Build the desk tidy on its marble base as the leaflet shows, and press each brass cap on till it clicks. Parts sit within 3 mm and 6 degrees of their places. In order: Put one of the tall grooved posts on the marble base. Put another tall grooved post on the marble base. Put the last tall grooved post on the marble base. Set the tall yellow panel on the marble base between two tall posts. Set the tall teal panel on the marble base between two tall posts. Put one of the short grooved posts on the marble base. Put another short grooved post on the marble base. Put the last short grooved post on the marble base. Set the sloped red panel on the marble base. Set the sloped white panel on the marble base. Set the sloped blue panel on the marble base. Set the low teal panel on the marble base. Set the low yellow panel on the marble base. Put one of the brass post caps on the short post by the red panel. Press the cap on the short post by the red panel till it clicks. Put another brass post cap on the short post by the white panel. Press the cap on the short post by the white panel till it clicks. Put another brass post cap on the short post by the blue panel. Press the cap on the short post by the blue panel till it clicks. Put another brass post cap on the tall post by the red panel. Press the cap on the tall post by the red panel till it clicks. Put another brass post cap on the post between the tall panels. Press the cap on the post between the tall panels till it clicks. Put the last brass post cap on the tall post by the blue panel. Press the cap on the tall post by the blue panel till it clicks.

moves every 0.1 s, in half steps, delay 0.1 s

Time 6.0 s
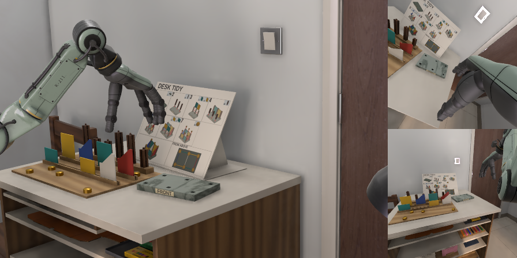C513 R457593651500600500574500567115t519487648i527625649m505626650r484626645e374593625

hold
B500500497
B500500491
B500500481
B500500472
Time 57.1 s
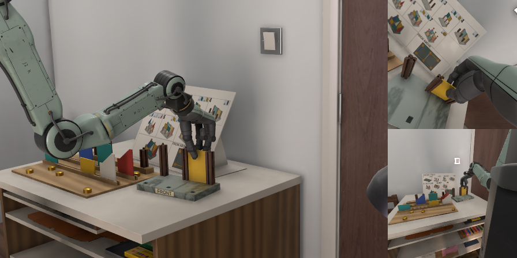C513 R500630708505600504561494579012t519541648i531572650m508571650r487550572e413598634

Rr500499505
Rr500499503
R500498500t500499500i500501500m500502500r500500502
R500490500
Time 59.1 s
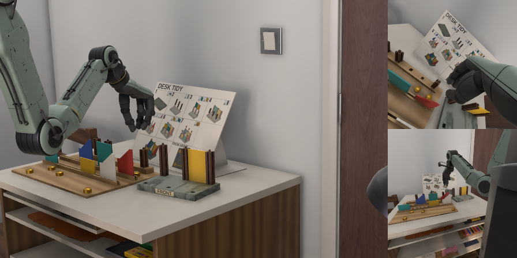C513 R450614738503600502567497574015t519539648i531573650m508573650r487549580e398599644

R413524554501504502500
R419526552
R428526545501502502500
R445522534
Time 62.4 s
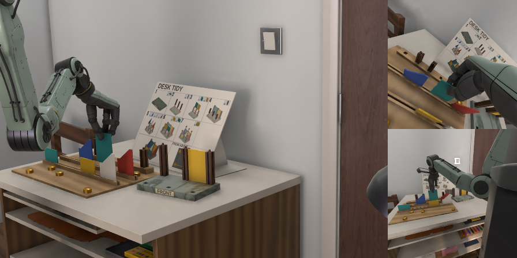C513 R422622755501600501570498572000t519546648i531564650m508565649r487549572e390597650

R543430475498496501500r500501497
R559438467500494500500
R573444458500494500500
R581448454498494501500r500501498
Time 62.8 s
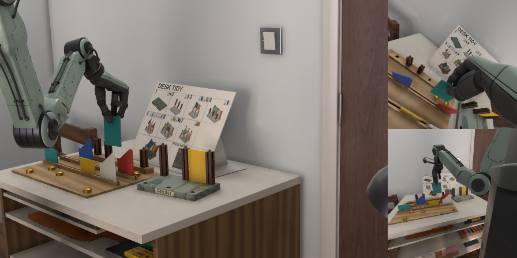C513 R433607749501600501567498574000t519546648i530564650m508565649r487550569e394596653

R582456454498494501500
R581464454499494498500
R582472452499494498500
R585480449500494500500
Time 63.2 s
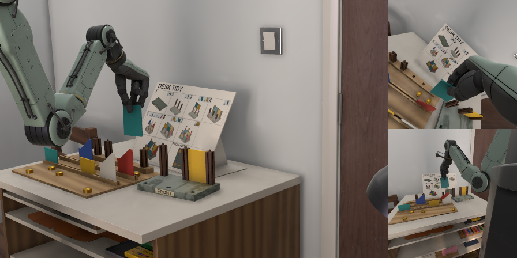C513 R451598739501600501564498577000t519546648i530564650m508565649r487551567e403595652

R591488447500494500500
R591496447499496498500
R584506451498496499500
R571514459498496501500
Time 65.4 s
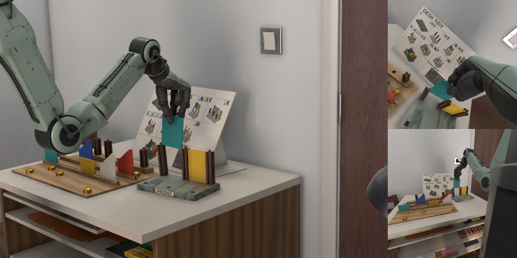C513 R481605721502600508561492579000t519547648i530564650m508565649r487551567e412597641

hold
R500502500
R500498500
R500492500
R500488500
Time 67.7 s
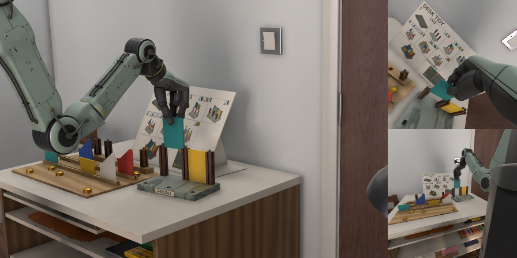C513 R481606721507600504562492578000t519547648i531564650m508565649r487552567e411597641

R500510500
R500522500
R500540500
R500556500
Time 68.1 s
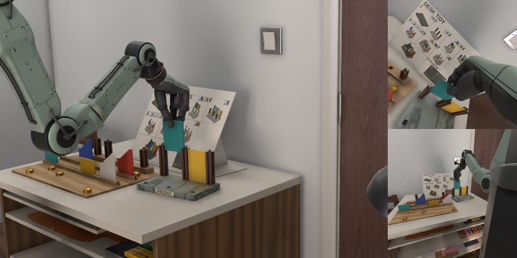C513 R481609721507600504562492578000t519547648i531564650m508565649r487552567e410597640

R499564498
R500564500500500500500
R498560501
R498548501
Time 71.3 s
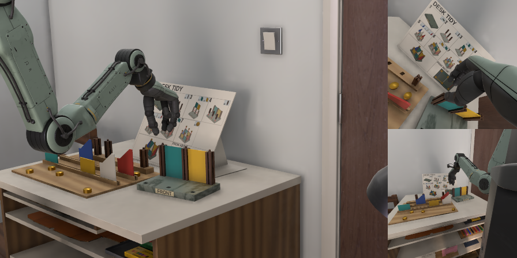C513 R470615733504600502564496576029t519532649i531580650m508581650r487548580e406597644

R446538559499504504500
R455542548499502502500
R467538536499502502500
R476530526
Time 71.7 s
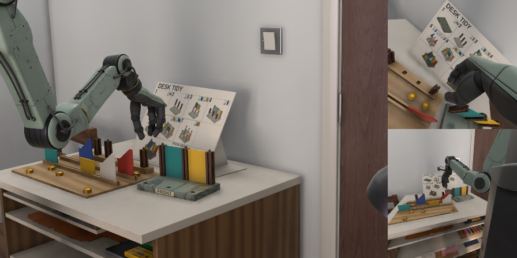C513 R458623746501600500567500575029t519532649i531580650m508581650r487548580e403596650

R487522514
R495512505
R500506500
hold
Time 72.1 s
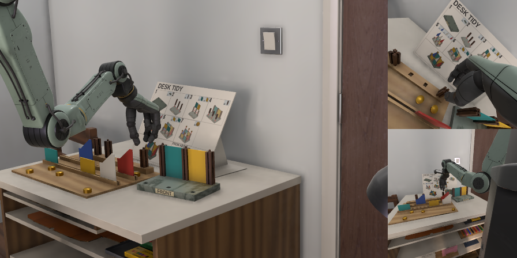C513 R455628750500600500567500574029t519532649i531580650m508581650r487548580e402596651

hold
hold
hold
R500506500500504500500
R501512498500506500500
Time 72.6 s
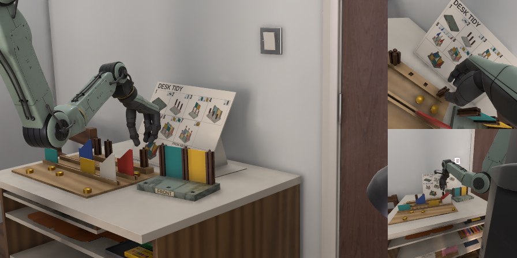C513 R455628750500600500567500574029t519532649i531580650m508581650r487548580e402596651

R501524498500506500500
R500534500500506500500
R500534500
R500528500t500502500m500498500
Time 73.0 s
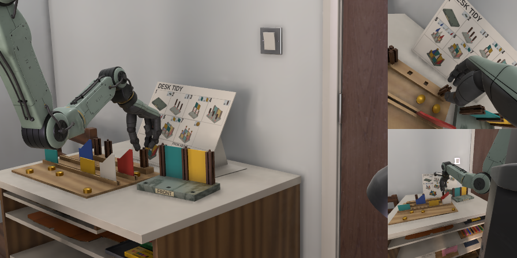C513 R455633750500600500571500571029t519532649i531580650m508581650r487548580e401596650

R499518498t500506500i500496500m500495500
R499510498
R500504500t500505500m500495500
R500502500t500504500i500496500m500495500
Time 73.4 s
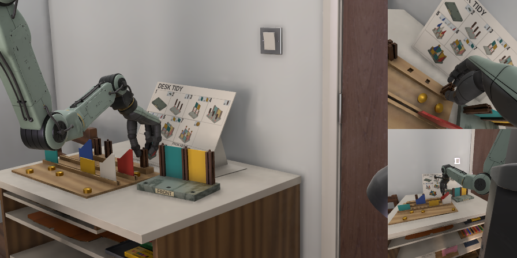C513 R455638750500600500571500571022t520536649i531577650m508577650r487548580e401597649

Rt500504500i500496500m500495500
Rt500499500m501500500
Rt500504499i499500500m500498499
Rt501511497i499497499m500495498r500500497
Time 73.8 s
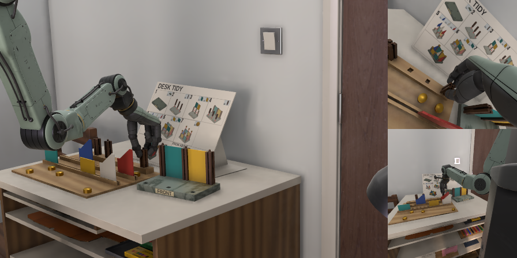C513 R455638750500600500571500571017t520538649i531574650m508573650r487548580e401597649

Rt502518494i499494498m499492496r500500496
Rt502518494i499493497m499491496
R500498500i499492497m499490496r500500496
R500488500t501516495
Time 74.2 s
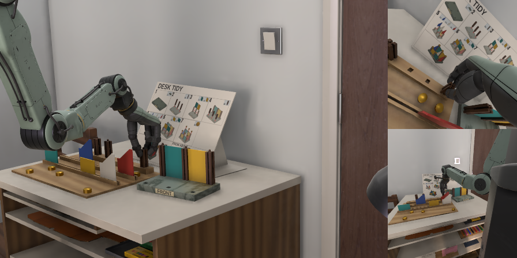C513 R455638750500600500571500571014t520540648i531574650m508573650r487548576e401597649

R500474500i499492498r500500497
R499456498r500501497
R501438496i498489497m501499500r500501497
R503430482i498487496m501502501r500501497
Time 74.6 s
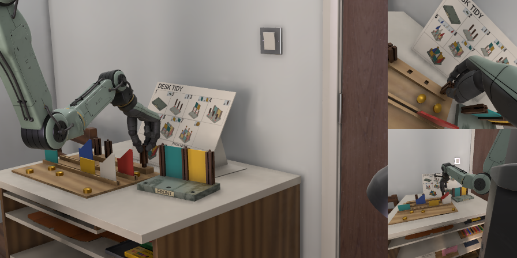C513 R455633750500600500571500571005t519545647i531575650m507565647r487549573e401596650

R507434467500498500500r500501497
R514448446m500500501
R517464429499496502500r500501498
R519476413499494502500
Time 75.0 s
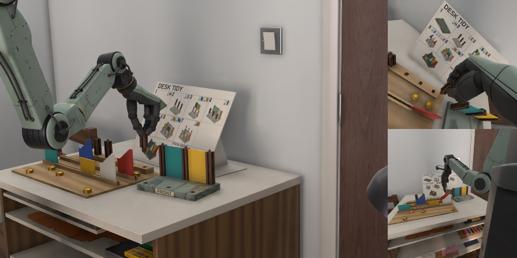C513 R457619743501600501570499571006t518545647i531575650m508566648r487550569e402597648

R522478400498494501500
R522482396498494501500t505512496m500499499r499501499
R527484397498494501500
R533494403498494501500
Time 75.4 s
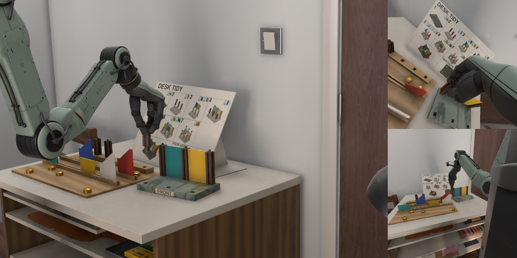C513 R461613722500600500567500574006t517545647i531575650m508566648r487551568e400600637

R541508409498494501500
R552524421498494501500
R563534430t506512496
R569546437498496501500
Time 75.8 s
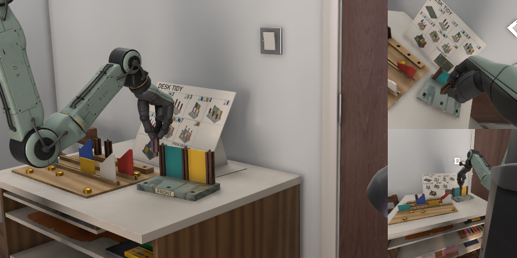C513 R470615703500600500563500577006t518545647i531575650m508566648r486552567e399602628

R573552442499494498500
R569550449499494498500i497486495m500500501
R562546453499496498500
R550540463499496498500
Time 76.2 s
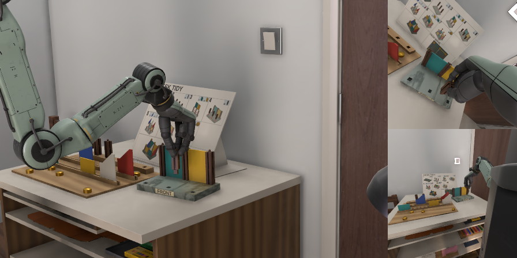C513 R486625690500600500560500580007t518545647i531575650m508566648r486552567e402602625

R540534472
R524524483
R510516491
Rt507512496
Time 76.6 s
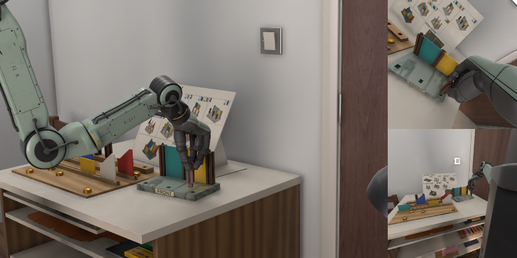C513 R495633683500600500558500581007t518545647i531575650m508566649r486552567e405601624

hold
R500500500
hold
hold
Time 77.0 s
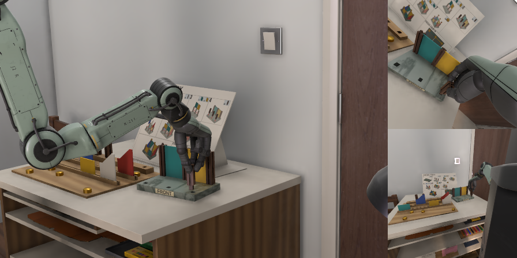C513 R495634683501600500559500581007t519544647i531575650m508566649r486552567e405601624

hold
R500500500500504500500
R501500498501510502500
R501500496502518501500
R501500496504526501500
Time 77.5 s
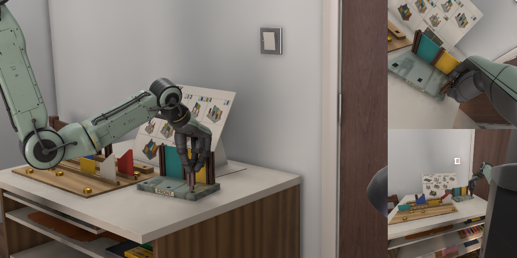C513 R495634683500600500561500579007t519544647i531575650m508566649r486552567e405601624

R501500496505530503500
R503500495505530503500
R501502498502526501500
R501502498502518499500
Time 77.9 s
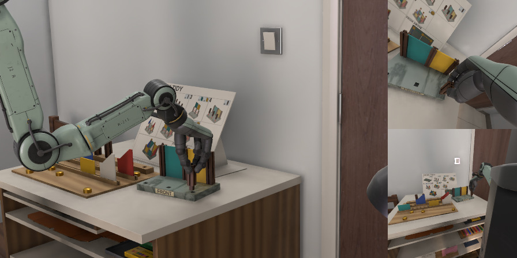C513 R495634682499600504577499564007t519544647i531575650m508566649r486552567e401602623

R501500498502510499500
hold
hold
hold
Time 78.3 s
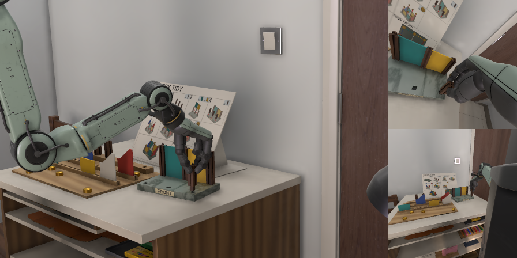C513 R496634681499600505582498557007t519544647i531575650m508566649r486552567e400602622

hold
R498502501
R498504499502500493500
R498508499504500493500
R498510499
R500510500
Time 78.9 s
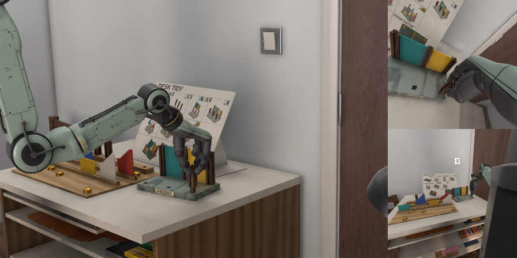C513 R495635681502600507582495557007t519544647i531575650m508566649r486552567e397603621

R501512502t506512497i498485495m500501500
R500512500
R500512500t506511497i498486496m500497498
R500512500
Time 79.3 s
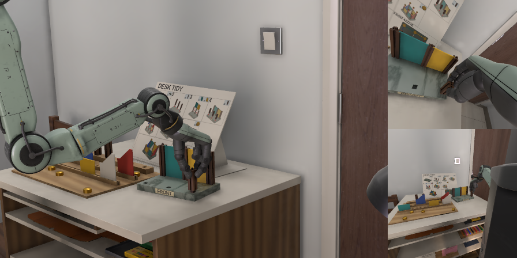C513 R495638681502600507582494557008t519544648i531575650m508567649r486552567e396603621

R498510501
hold
hold
R500504500t505511497i498489496
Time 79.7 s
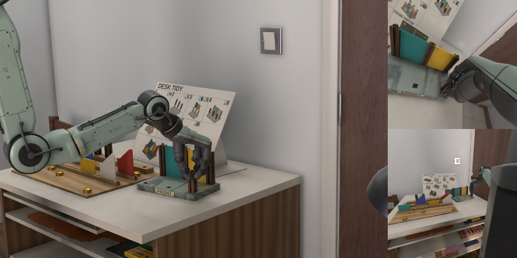C513 R495639681502600507582494557007t520543648i531574650m508564647r486552567e396603621

Rt502504499i499495499
Rt500499500i500501500m500501500
hold
Rt500499500i500501500m500502500
Ri500501500
Rt500498500i500502500m500503500
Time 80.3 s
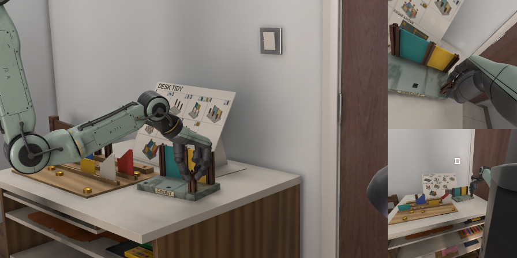C513 R495640681502600507582494557011t519541648i532577650m508566647r486552567e396603621

Rt500493500i500506500m500508501r500499502
Rt500492500m500511502r500499506
Ri499503499m500510502
Ri499499500m500506502r501499506
Ri499498500m500503501r501499506
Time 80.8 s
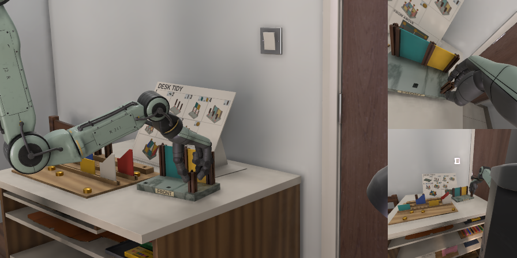C513 R495640681502600507582494557026t519534648i531582650m508576649r486550572e396603621

Rt500498500i500499500m500503500r501499506
R500492500m500502500r500499504
R500480500r500499502
R495464505499498498500
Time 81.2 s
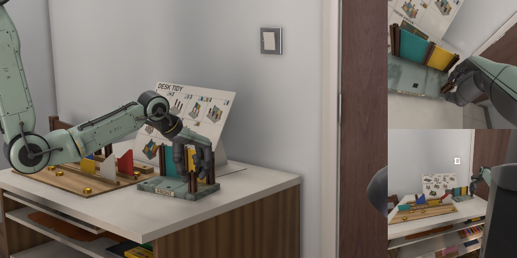C513 R495639681502600507582494557029t519532648i531580650m508580649r487549579e396603621

R492450515
R479444529
R469444544499498502500
R455450563499496502500
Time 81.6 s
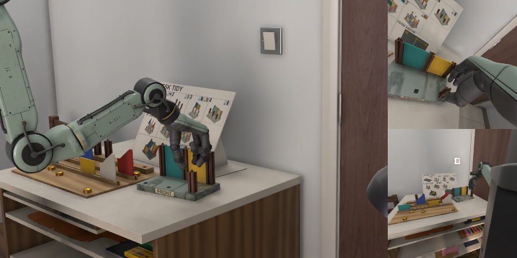C513 R493629685503600507582494557029t519532648i531580650m508580650r487548579e397603622

R447460575498496501500
R442466583498496501500
R441466583499496502500
R441466583499496502500
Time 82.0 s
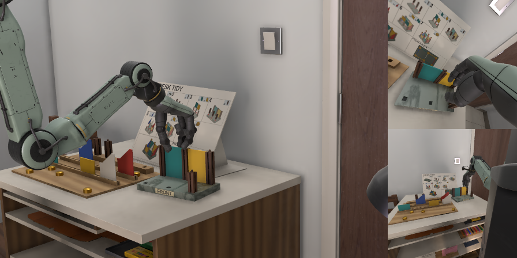C513 R482620700503600505580495560029t519532648i531580650m508580650r487548579e399602627

R441468583500494500500
R441468583500494500500
R441468583499496502500
R441476583499496502500
